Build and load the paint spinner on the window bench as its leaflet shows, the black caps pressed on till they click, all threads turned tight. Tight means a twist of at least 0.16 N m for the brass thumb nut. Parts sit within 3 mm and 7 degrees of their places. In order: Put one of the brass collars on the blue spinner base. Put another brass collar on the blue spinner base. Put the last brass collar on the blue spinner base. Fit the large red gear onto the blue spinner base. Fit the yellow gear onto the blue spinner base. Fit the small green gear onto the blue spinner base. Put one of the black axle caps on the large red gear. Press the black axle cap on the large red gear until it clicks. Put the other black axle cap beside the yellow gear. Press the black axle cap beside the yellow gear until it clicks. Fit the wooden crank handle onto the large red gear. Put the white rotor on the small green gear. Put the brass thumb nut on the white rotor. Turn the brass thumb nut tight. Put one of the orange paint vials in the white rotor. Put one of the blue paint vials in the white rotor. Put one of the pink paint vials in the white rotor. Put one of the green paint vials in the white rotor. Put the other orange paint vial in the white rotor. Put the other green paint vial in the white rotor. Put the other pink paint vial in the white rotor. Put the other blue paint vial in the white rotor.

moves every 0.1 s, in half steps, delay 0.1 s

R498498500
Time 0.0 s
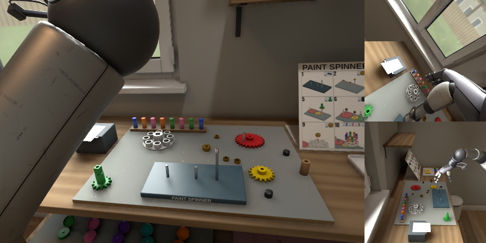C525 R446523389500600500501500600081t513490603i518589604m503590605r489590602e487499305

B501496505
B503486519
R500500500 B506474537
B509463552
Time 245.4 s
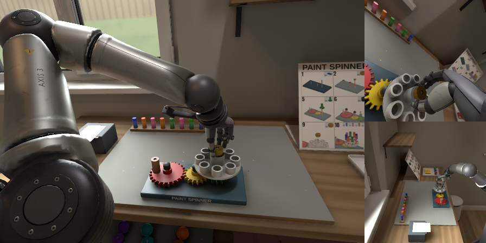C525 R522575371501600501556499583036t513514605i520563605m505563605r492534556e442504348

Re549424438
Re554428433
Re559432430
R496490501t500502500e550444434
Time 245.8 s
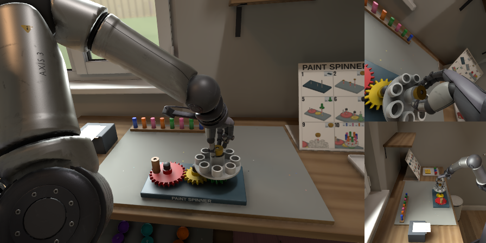C525 R522575371501600501556499583036t513514605i520563605m505563605r492534556e449492339

R493472504500498500500t500509499i499496500m500497500r500500499e524462446
R483460520500494500500t500502500i499500500m501500500r499500500
R466462545500486500500t500510498i499495499m500495499r500500499
R447472573500478500500t501513497i500493499m500493498r500500497
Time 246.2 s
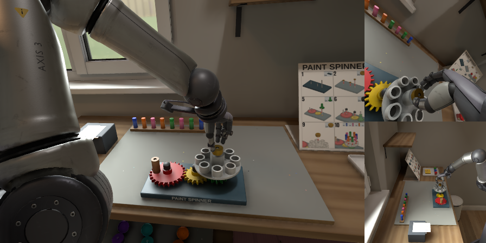C525 R521571373501600501555499584030t513519604i519561605m505562605r491534555e454485330

R431484592498472500500t501514497i500492499
R422492604500470500500t499494501i501501501m500501501r500500501
R417500609500470500500
R416502613500470500500e485522527
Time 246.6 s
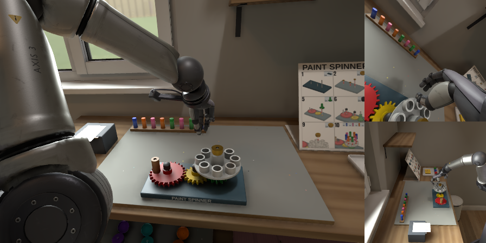C525 R511568387501600500542499591018t513526603i520556605m505557604r492534554e448487332

R416506613500472500500e493522529
R416506613500472500500
R416508613502474500500
R416510613502476500500
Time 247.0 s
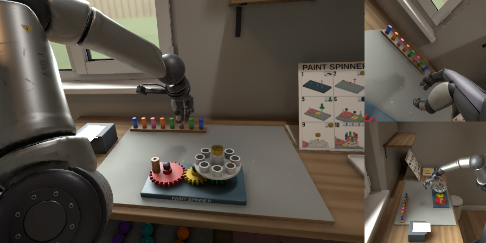C525 R499569405501600500528500596028t512519604i520559605m505559605r492534555e446491337

R416512613502476500500
R416514611500478500500
R416516611500480500500
R416518611500482500500
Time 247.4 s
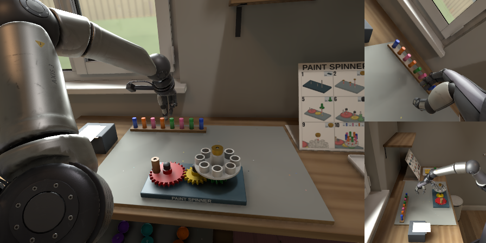C525 R486571424501600500515500599028t512519604i520559605m505559605r492534555e443499344

R416520611502484500500
R419524609502484500500
R421526608502486500500
R425528601502488500500
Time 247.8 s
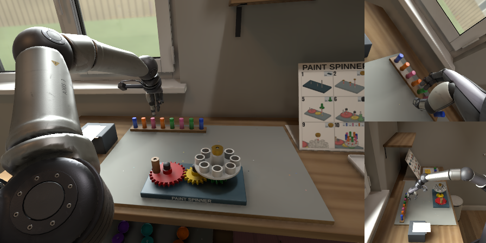C525 R473575442501600500506500600028t512519604i520559605m505559605r492534555e442510353

R432530590502490500500
R442534574502492500500
R456536553502494500500
R471530534502496500500
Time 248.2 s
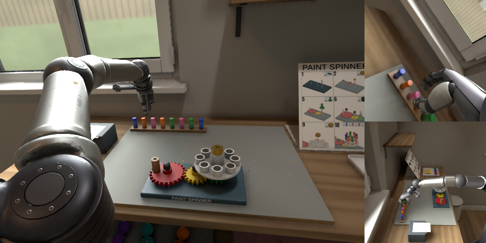C525 R463580456501600500501500600028t512519604i520559605m505559605r492534555e446524361

R483518518
R492508506
hold
hold
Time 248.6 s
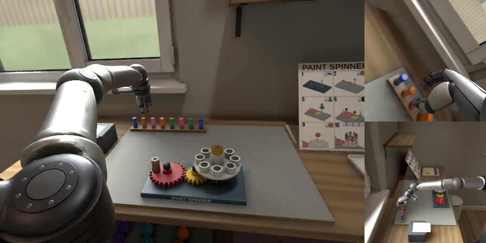C525 R461584460501600500500500600028t512519604i520559605m505559605r492534555e448530364

hold
hold
hold
R499496498
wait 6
R494512500
R489526503
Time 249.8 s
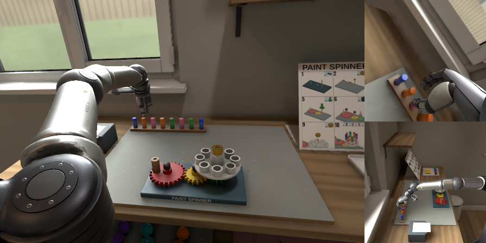C525 R461584460501600500500500600028t512519604i520559605m505559605r492534555e448531364

R486536505
R488536505
R493526502t501504500i499497500m500498500r500500499
R496516499t501502500i500499500m500499500r500500501
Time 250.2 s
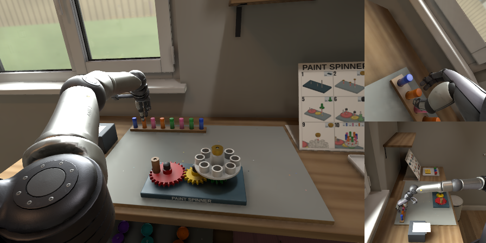C525 R459589461501600500500500600028t512519604i520559605m505559605r492534555e449534365

R499508498t501504500i500498500m500499500r500500499
Rt500500501i500501500r500500501
Rt500499500
R499498498t500503500i500496500m500497500
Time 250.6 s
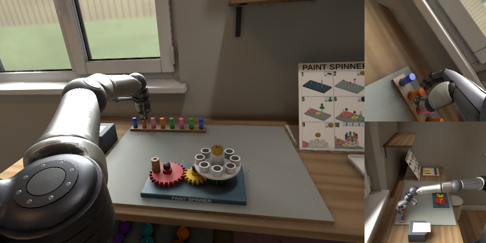C525 R459591461501600500500500600024t513522605i520558605m505558605r492534555e449536365

Rt500505500i500495500m500496500
Ri500495500m500496500
Rt500504500i500494500m500496500
Rt500504500i500495500m500496500
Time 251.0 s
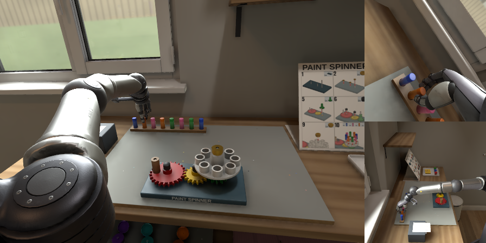C525 R459591461501600500500500600016t513525605i520553606m505554605r492534556e449536365

Rt499500500i500498500m500496500
Ri500500499m500496500
Rt500500499m500495500
Rt501505499i499497499m500500499
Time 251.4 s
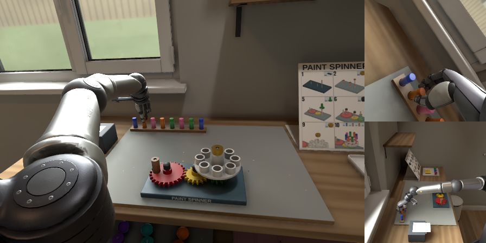C525 R459591461501600500500500600014t512525605i520551606m505551605r492534556e449536365

Rt501509498i499495499m500500499r500500498
hold
Rt500506499r500500497
Rm500498499
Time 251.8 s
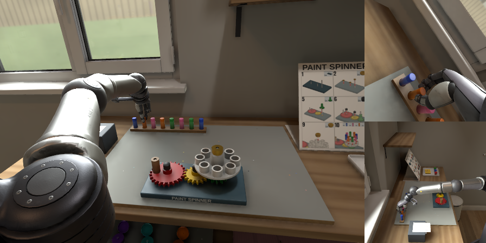C525 R459591461501600500500500600012t512527605i520551605m505551605r492534554e449536365

Rt501505499r500500498
Rr500501498
hold
hold
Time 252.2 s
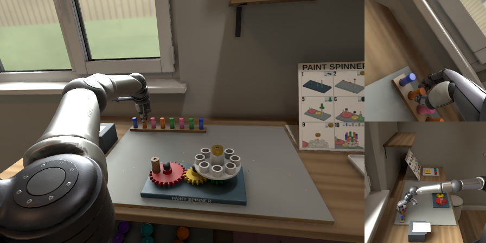C525 R459591461501600500500500600012t512526605i520551605m505551605r492535551e449536365

R499476496
R502454492
R511432472
R522424444
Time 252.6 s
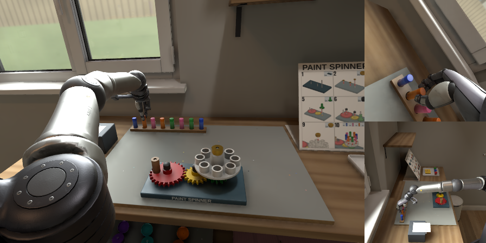C525 R459588461501600500500500600012t512526605i520551605m505551605r492535551e449534365

R536426416
R546434392500502500500e460384436
R553446379
R557454372498504500500t501506498
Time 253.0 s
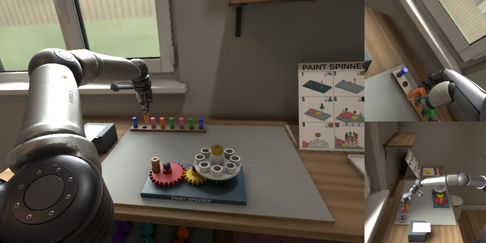C525 R465576448500600501500499600012t512526605i520551605m505551605r492535551e442519358

R560462369498504500500t501507498r500500499
R562466367498504500500e511400424
R564470368498504500500e523404423
R564472368498504500500i499495499r500500499e530414423
